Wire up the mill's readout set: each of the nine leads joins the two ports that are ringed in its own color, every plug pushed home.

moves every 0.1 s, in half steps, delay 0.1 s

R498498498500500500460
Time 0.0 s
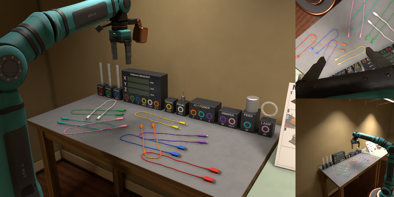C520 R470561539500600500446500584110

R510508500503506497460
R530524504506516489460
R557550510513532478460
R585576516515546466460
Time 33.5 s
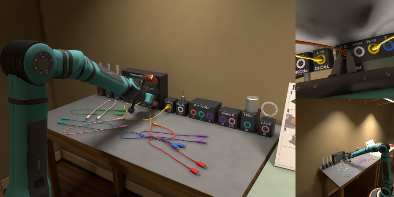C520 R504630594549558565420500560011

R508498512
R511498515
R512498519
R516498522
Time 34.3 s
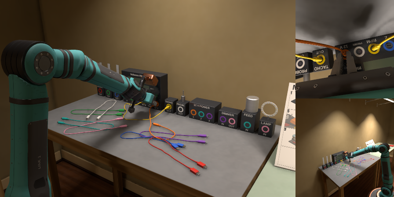C520 R504631594549558565420500560011

hold
hold
R498498500502500500511
hold
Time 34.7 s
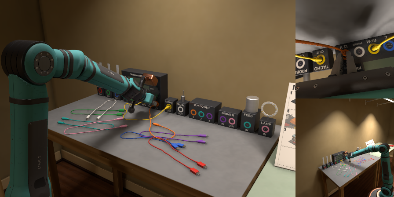C520 R504631594549558565420500560019

R498496498502498498500
hold
hold
R500498498500500500500
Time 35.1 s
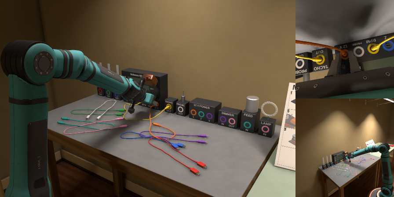C520 R504630594549557566420500560022

hold
hold
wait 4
R501496496
hold
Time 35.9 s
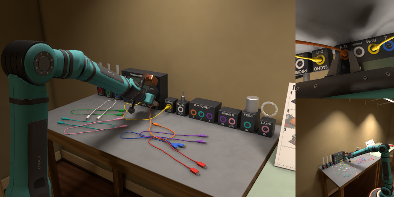C520 R504631594549557566420500560022

hold
hold
R491480486
R482464472
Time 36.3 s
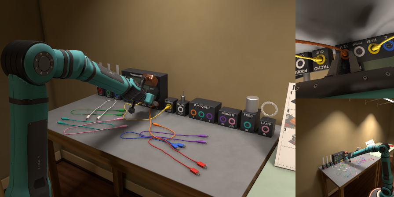C520 R504630594549557565420500560022

R477454462498496502500
R482460461495492503507
R490472469493488505500
R496480472492486507500
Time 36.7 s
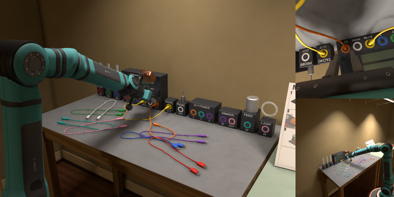C520 R501624588546559566418500557029

R497486475491480506500
R502488474488476508500
R504488470484472509500
R506490464482464508500
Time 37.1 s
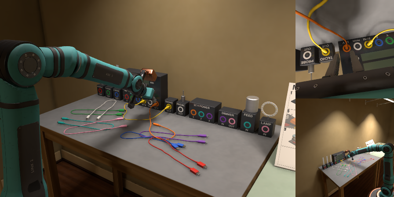C520 R501623584537565567413500549029

R509490457480454508500
R511492449480444506500
R513492439485432505500
R515492430487424503500
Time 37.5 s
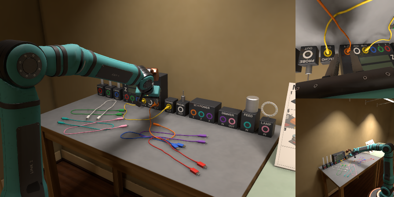C520 R503622576513574565402501520029

R517492422494418501500
R520492418496416499500
R520496416500416500500
R520496414502416502500
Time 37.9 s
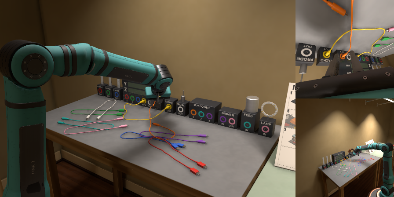C520 R506621563483576562404501473029

R520496414505416505500
R520496416507418506500
R519500422507424508500
R514506434506436509500
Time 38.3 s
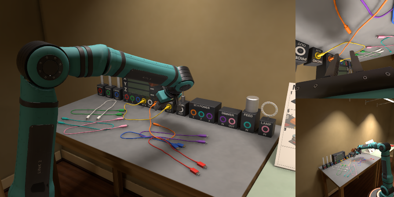C520 R509620550455573551426501433029

R505518456503454507500
R497528477501474504500
R493524492500488502500
R495514497
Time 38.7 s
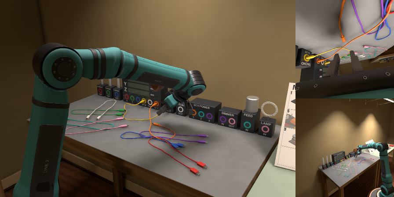C520 R510623545443571542441501419029

hold
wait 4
R498498500
R498498502
hold
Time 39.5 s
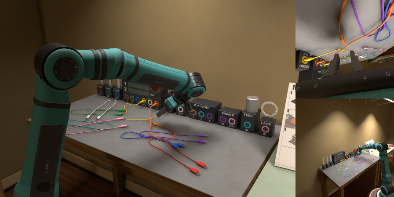C520 R510624545442570541442500419029

hold
hold
R491512502
R486528507
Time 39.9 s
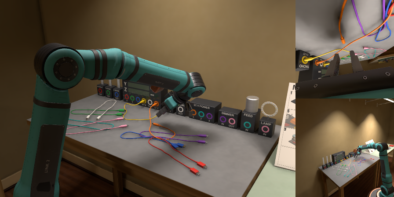C520 R509625545442570541442500419029

R479546514
R476556515
R479556512
R486548507
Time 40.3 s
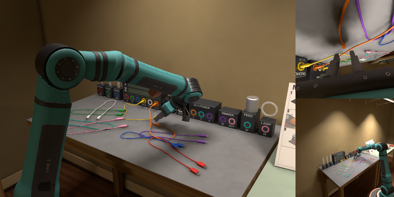C520 R506632547442570541442500419029

R493532503
R496518501
R498508500
hold
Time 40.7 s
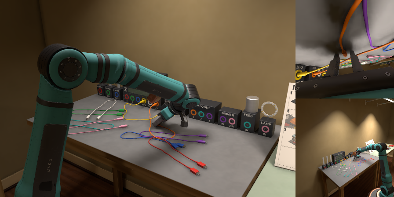C520 R505638548442570541442500419029

hold
R498498498500500500471
hold
hold
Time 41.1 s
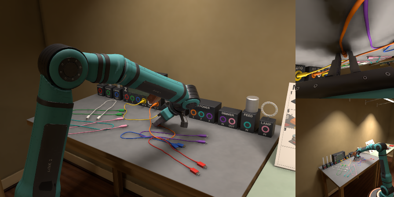C520 R505638548442570541442500419011

hold
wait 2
R498472500
R502446500500504500500
R516420501500522500500
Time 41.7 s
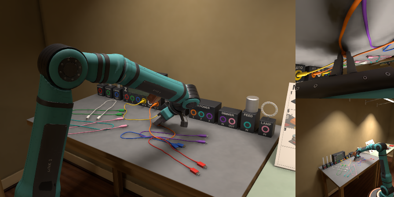C520 R505635548442570541441500419010

R534414503500544500500
R552426507500566500500
R563446509500578498500
R569468511502586498500
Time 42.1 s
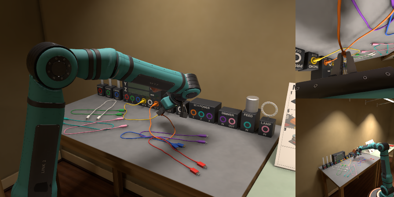C520 R512623549457571556420499440010

R572482509502590498500
R572490507502590498500
R572496507500590498500
R572500507500590498500
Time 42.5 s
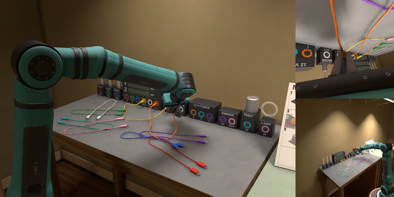C520 R524621551490570570401499487010

R572504507500590498500
R572510505500590498500
R570516507500586498500
R568528517500574498500
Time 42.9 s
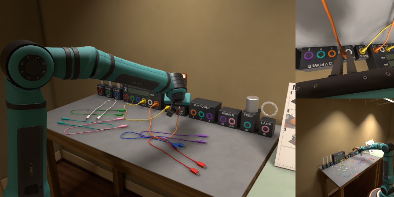C520 R536623552525571566407499536010

R563540530501558496500
R552546536500538498500
R536542534
R520528521
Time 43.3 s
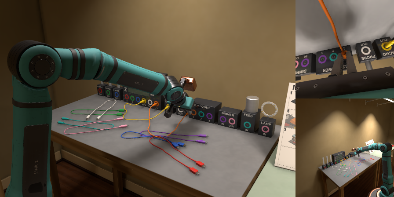C520 R546630557542571557420500560010

R508512510
hold
hold
hold
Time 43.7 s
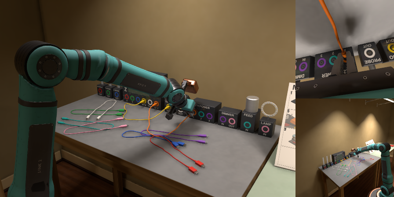C520 R547632558543571557420500560010

R500496500
R502494502
R503494507
R506494509
R506496509
R508498510
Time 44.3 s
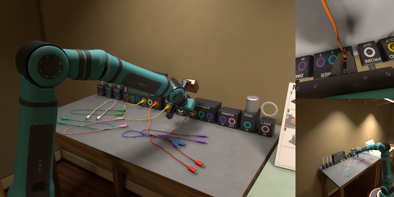C520 R548631559542571557420500560010

R506498509
R508498510
R510498512
R509498514
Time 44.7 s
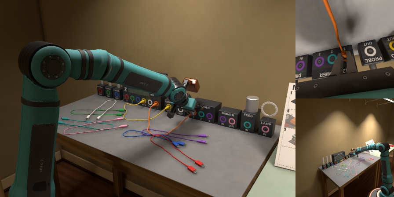C520 R549631560542571556420500560010

R511498517
R513498517
R513498517
R509498514503500497500
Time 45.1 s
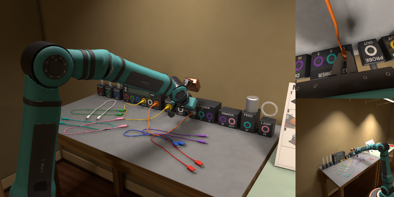C520 R550631562542572556420500560011

hold
R500498500500500498500
R500498500502500498500
hold
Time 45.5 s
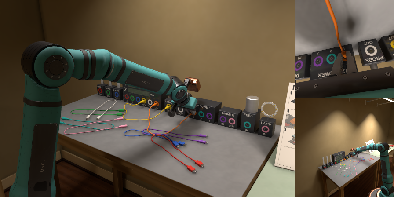C520 R550631562542572555420500560010

hold
hold
hold
R498496498500500500500
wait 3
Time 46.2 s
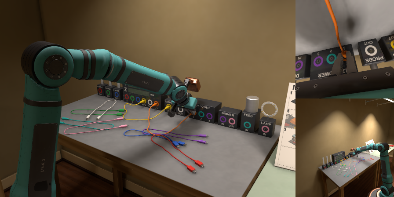C520 R550631562542572556420500560010

R498496498500500500511
hold
hold
hold
hold
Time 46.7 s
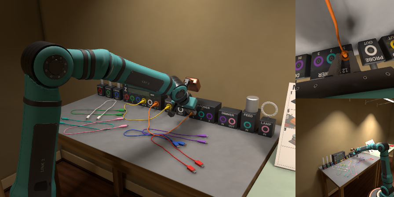C520 R550631562542572556420500560021

hold
R490482488503500497500
R481464473505502497500
R476448450503514497500
R478446432502530498507
R487458428500542500500
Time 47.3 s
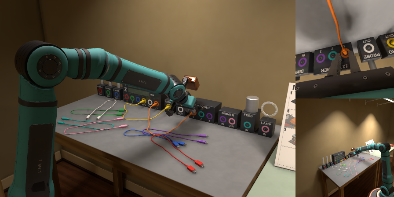C520 R547627558544571556421500562021

R496474432500548500500
R503484437500552500500
R505490438498554500500
R506492436498558500500
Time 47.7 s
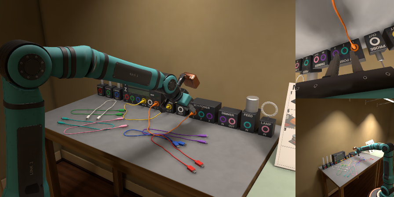C520 R546622547556571543439499579028

R505494428498564500500
R507494418500572498500
R507494409500578498500
R507494408500580498500
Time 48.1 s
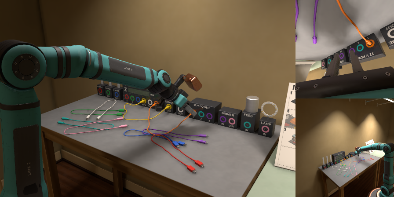C520 R547621534568571518475499597028

R506496415498574500500
R507502428498564500500
R509516449498544500500
R509526469498526500500
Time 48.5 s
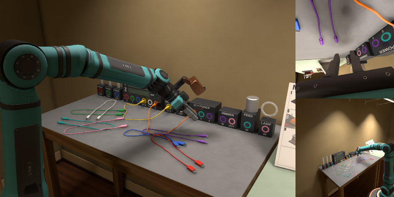C520 R548621520570570490515499599028

R507522485
R503512495
hold
hold
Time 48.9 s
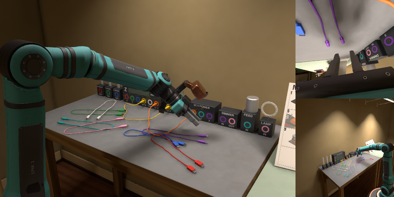C520 R549624518569570484523500597028

R500500498
R507512495
R514528493500502500500
R522546490
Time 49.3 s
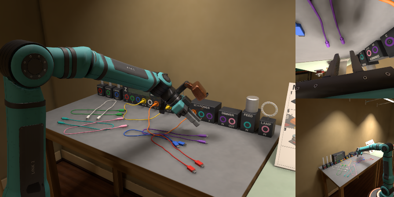C520 R550626517569570484523500597028

R524556491
R520554492
R513548495
R507532495
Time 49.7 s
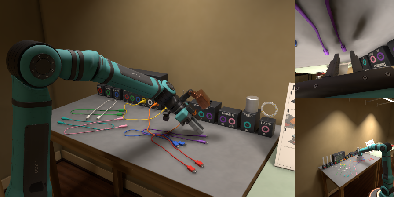C520 R554636516569570483524500597028

R502518498
R500508498
hold
hold
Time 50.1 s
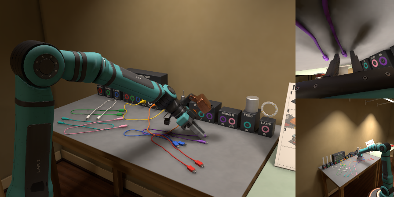C520 R554638516569570483524500597028

R498498498500502500472
hold
hold
hold
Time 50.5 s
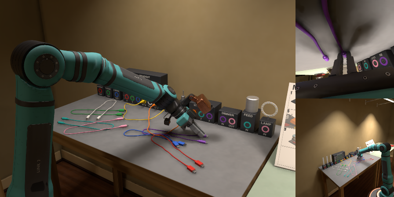C520 R554638516569570482525500597010

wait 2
R498474500
R500448502502496502500
R503418513501480506500
R507408526502460511500
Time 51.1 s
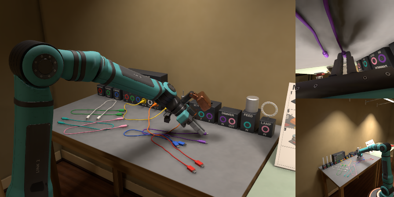C520 R554634516569571483524500597010

R510422541501440513500
R510444549501428513500
R511470553502424509500
R509484553501424504500
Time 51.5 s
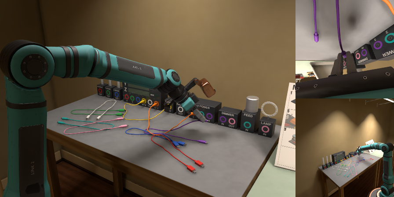C520 R556622524564576509485501599010

R510492549502428500500
R508496547503432497500
R507502542505436495500
R505508542508438493500
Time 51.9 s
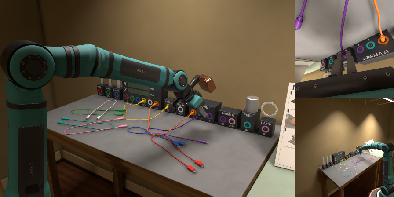C520 R558622532556576533448501585010

R506512540508442491500
R511522543510448492500
R520538549510458492500
R526546549508470493500
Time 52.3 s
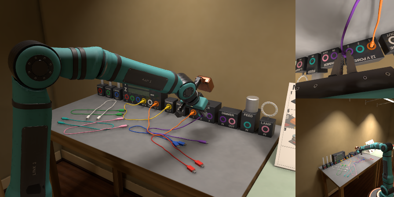C520 R560625540546572552425500566010

R526542542
R516528528
R507514516
hold
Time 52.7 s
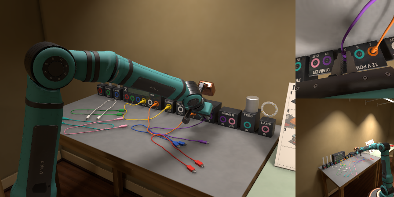C520 R564631545543570557420500560010

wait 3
R500496500
R503494503500500502500
R505494507
R506496509
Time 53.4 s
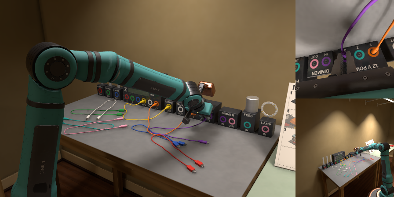C520 R564631546543570557420500560010

R508496510
R508496510
R508498510
R508498512
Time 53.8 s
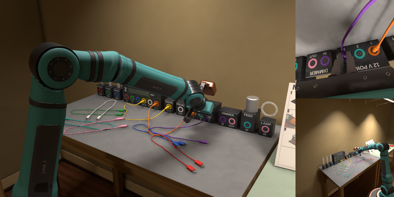C520 R565631548542571557420500560010

R510498512
R509498514
R511498517
R511498517
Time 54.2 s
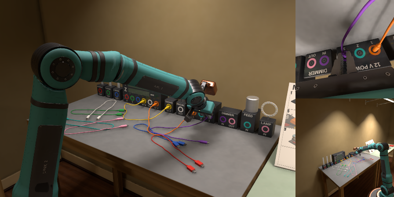C520 R566631549542571556420499560010

R509498514
hold
hold
R503498505
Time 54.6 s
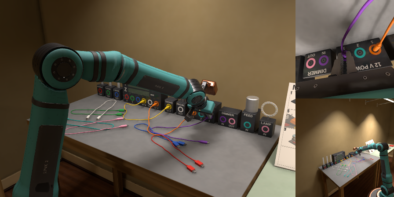C520 R566631549542572556420499560010

R500498500503500497511
R498498498
hold
hold
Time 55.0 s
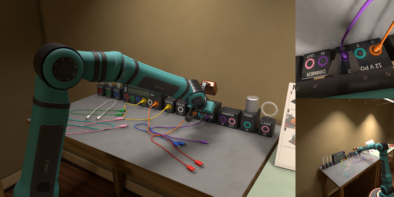C520 R567632550542571556420500560021

hold
hold
hold
R488480487
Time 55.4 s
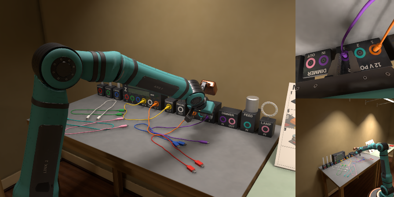C520 R566631549543571557420500560021

R480464471500502500500
R468446450500516500500
R463446435500532500507
R465458433500544500500
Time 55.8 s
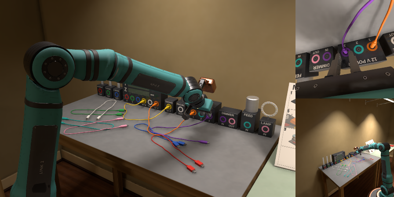C520 R562625543546571553425500566028

R470472438500550500500
R477488446500550500500
R480492451500552500500
R480494451498552500500
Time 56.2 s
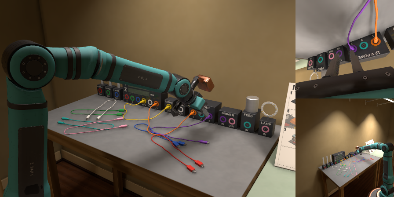C520 R558622533559571538446499584028

R479492446498556500500
R478494442498560500500
R475492433500566498500
R473494427500574498500
